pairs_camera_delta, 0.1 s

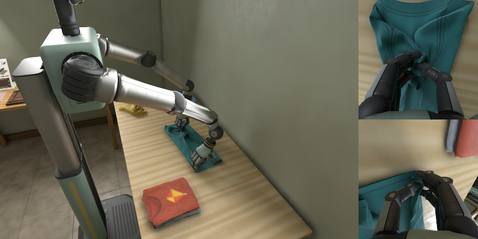R 96 259 1147, -40 83 40, -82 -12 -56, 0, tips 0 -4 143, 23 3 144, 0 13 148, -23 3 144. L 18 55 1423, -12 84 53, 90 -14 42, 0, tips 0 4 143, 23 -3 144, 0 -14 147, -23 -3 144. Base. Camera 897, 0 -82 -57

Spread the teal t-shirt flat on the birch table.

R: position x=+3 y=+1 z=+1 rotation rx=+1.1 ry=+1.3 rz=-1.9 thumb thumb_x=+0 thumb_y=+2 thumb_z=-1 index index_x=+0 index_y=+3 index_z=+2 middle middle_x=+0 middle_y=-8 middle_z=-3 ring ring_x=+0 ring_y=+2 ring_z=+1 | L: position x=+2 y=-1 z=+1 rotation rx=+0.3 ry=+0.6 rz=-0.8 grip=-1 thumb thumb_x=+0 thumb_y=-1 thumb_z=+0 index index_x=+0 index_y=-3 index_z=+2 middle middle_x=+0 middle_y=+7 middle_z=-2 ring ring_x=+0 ring_y=-3 ring_z=+2
